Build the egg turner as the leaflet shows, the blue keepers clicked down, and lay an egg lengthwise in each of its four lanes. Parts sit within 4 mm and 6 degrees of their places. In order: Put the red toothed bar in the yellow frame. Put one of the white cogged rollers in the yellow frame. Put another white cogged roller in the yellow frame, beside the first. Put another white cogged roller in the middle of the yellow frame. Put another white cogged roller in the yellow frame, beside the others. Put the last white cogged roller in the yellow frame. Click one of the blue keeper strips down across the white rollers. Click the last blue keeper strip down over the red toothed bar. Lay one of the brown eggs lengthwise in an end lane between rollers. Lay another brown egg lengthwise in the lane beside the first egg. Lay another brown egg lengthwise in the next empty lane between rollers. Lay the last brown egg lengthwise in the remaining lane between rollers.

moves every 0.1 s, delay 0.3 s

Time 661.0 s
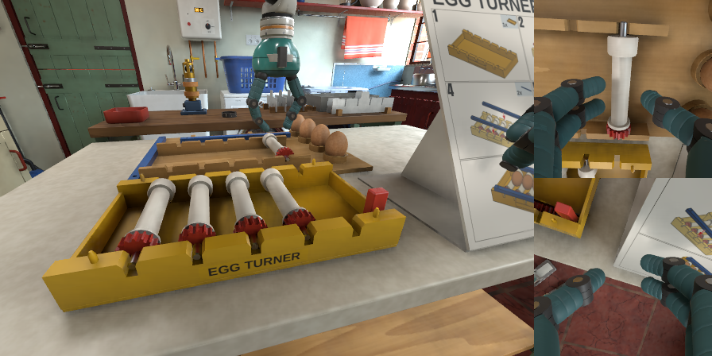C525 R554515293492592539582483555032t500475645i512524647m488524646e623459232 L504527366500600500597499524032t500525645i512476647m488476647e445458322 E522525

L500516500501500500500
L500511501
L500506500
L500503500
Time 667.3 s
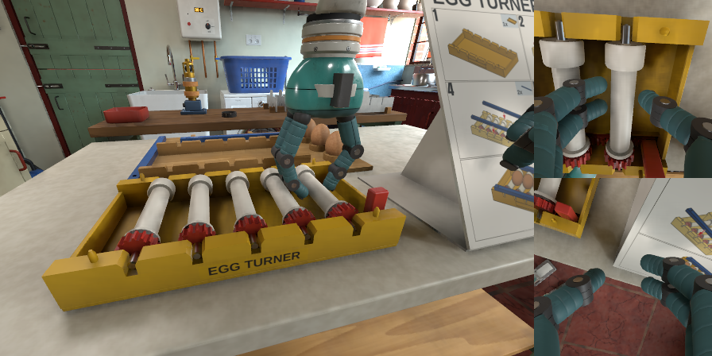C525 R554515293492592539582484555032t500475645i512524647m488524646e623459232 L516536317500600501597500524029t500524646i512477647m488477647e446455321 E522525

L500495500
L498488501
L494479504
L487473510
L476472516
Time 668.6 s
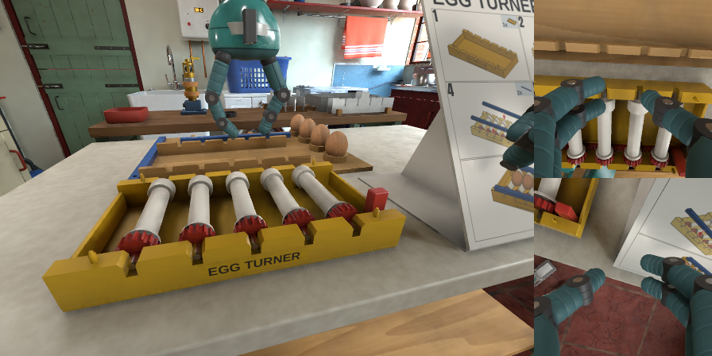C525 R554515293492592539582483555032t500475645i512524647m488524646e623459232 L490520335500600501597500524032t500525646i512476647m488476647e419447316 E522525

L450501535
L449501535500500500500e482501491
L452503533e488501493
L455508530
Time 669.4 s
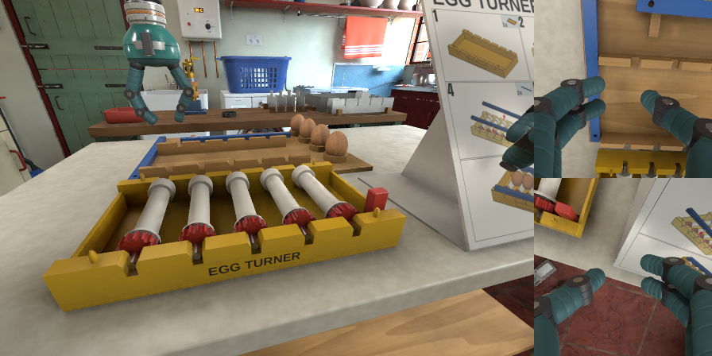C525 R554515293492592539582484555032t500475645i512524647m488524646e624459232 L446522364500600500597500525032t500525646i512476647m488476647e400451308 E522525

L495503504
hold
hold
hold
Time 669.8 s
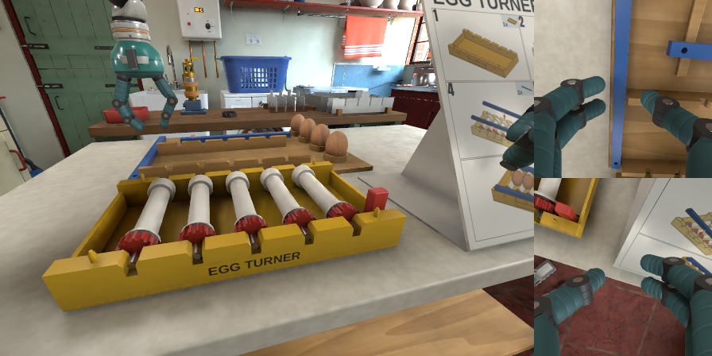C525 R554515293492592539582483555032t500475645i512524647m488524646e623459232 L436527371500600500597500525032t500525646i512476647m488476647e399454308 E522525

L500503497t500498499i500502499m500502499
L500508495t500492498i500506499m500506499
L500516495t500497500i500502500m500502500
L501521496t500493498i500506499m500505499
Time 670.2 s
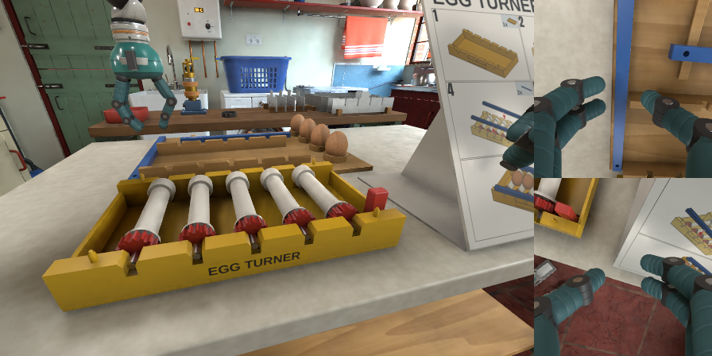C525 R554515293492592539582483555032t500475645i512524647m488524646e623459232 L436527371500600500597500525031t500525646i512476647m488476647e399454308 E522525

L501523497t500499500i500501500m500501500
L501521499t500502501i500500501m500499501
L500514500i500498501m500498501
L500508500
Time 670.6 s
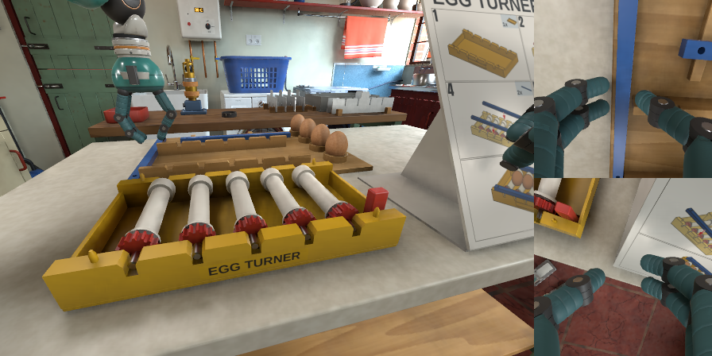C525 R554515293492592539582484555032t500475645i512524647m488524646e623459232 L436534369500600500597500524021t500519644i512481646m488481646e398455308 E522525

hold
L500502500
hold
hold
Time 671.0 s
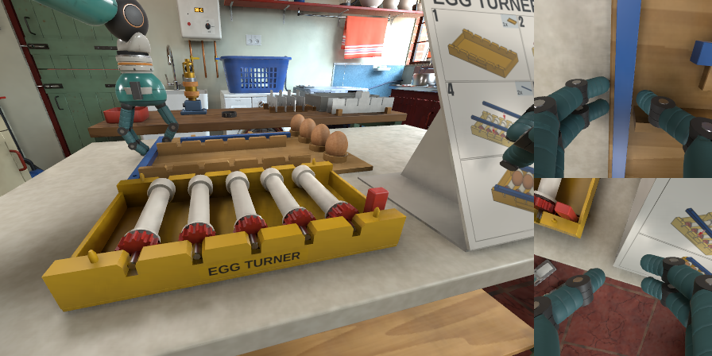C525 R554515293492592539582483555032t500475645i512524647m488524646e623459232 L436540369500600500597500525024t500521645i512480647m488480647e399458309 E522525

Lt500496501i500506500m500505500
hold
Lt500496500i500506500m500505500
Lt500494500i500506500m500505500
Lt500494500i500501500m500505500
Lt500494500i500501499m500505500
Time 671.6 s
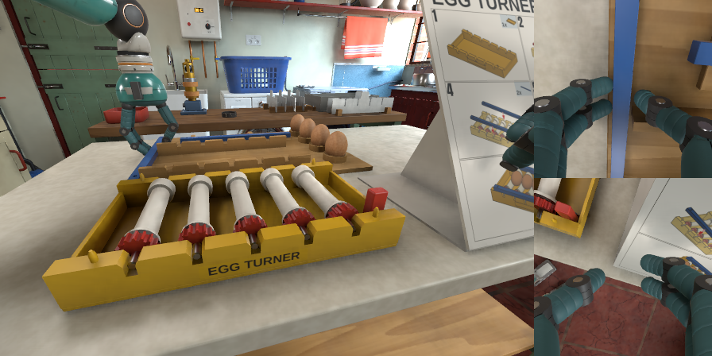C525 R554515293492592539582484555032t500475645i512524647m488524646e623459232 L437539369500600501597499524018t500519646i512484647m488483647e399458309 E522525

Lt500494497i500507497m500504498
Lt500485492i500515494m500512494
Lt500476486i500521491m500519490
Lt500475486i500520491m500520491
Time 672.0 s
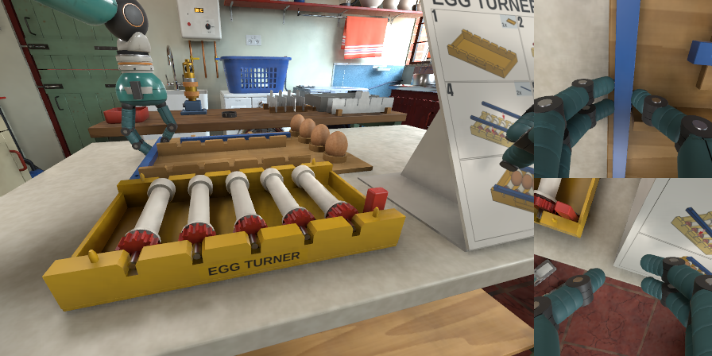C525 R554515293492592539582484555032t500475645i512524647m488524646e623459233 L436539369500600501597500524013t500515647i512485647m488485648e399458309 E522525

L500500500
L500497500
L500490500
L501481499500501500500
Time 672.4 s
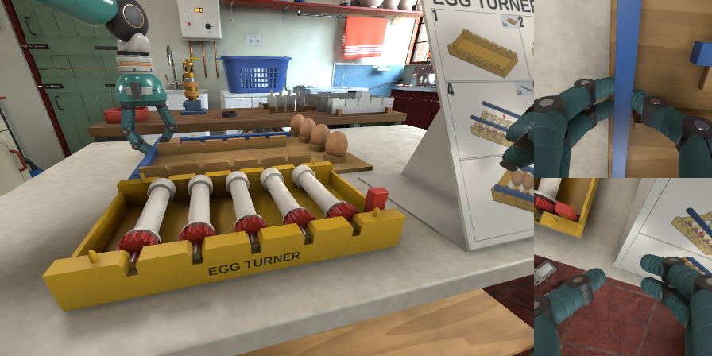C525 R554515293492592539582484555032t500475645i512524647m488524646e623459232 L436540369500600500597500525010t500514645i512487646m488487646e399458309 E522525

L505473496500505500500e499486497
L512468492500511500500
L522469486500518500500
L531475480500526500500
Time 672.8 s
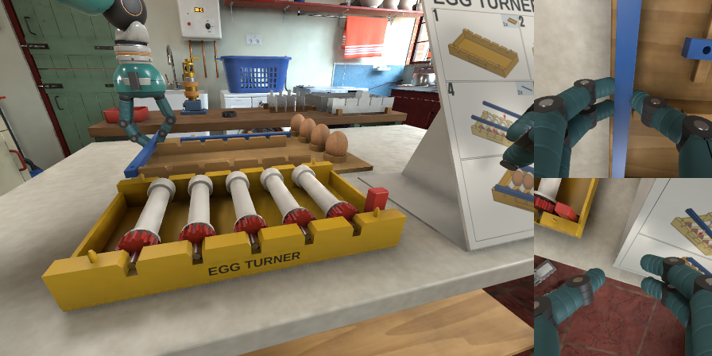C525 R554515293492592539582483555032t500475645i512524647m488524646e623459232 L437534368500600500597500523010t500514645i512487646m488487646e398456308 E522525

L539482475500533500500
L544491472499538500500
L546497470499540500500
L547499470499541500500e518496510
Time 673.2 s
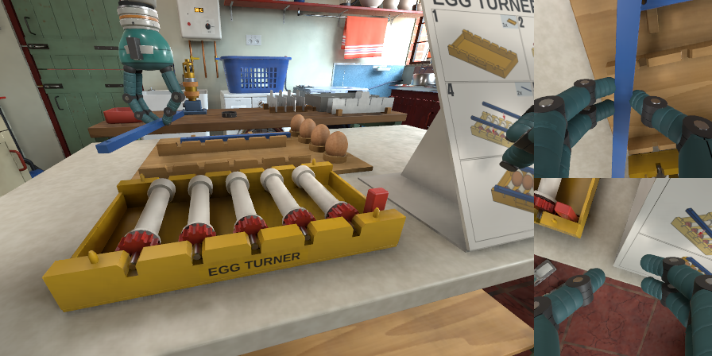C525 R554515293492592539582484555032t500475645i512524647m488524646e623459232 L448522362500600501600500491010t500514645i512487646m488487646e398451307 E522525

L547500470500540500500
L546501470499539500500
L544503471499536500500
L542506473499531499500
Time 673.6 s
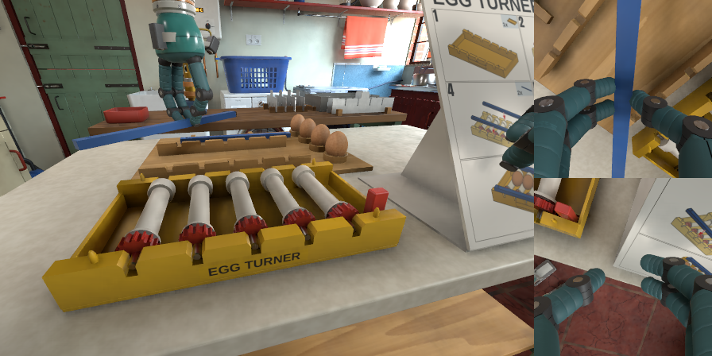C525 R554515293492592539582483555032t500475645i512524647m488524646e623459232 L468521349500600500577501436010t500514645i512487646m488487646e404450310 E522525

L536508477500524499500
L527509482500516500500
L518507488500510500500
L511504493e508498502
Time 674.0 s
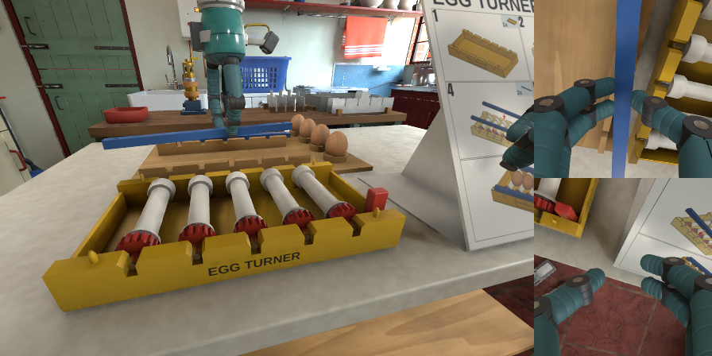C525 R554515293492592539582483555032t500475645i512524647m488524646e623459232 L487522337500600500536500407010t500514645i512487646m488487646e415451315 E522525

L505502497
hold
L500501500499500500500
L500500500
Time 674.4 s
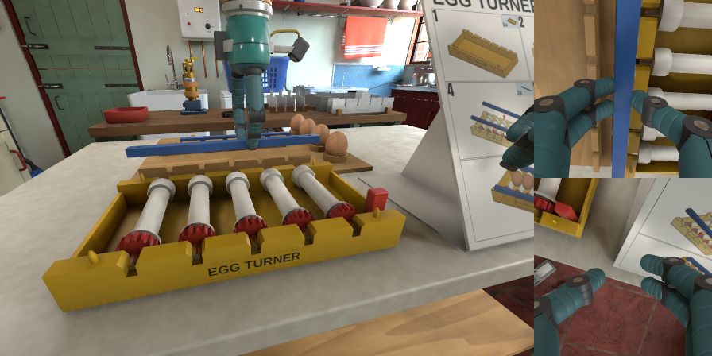C525 R554515293492592539582483555032t500475645i512524647m488524646e623459232 L494525332500600500524500403010t500514645i512487646m488487646e422452318 E522525

Lt500477488m500520490
L500501498501500500500
L501502496502500500500
L502504493502500501500
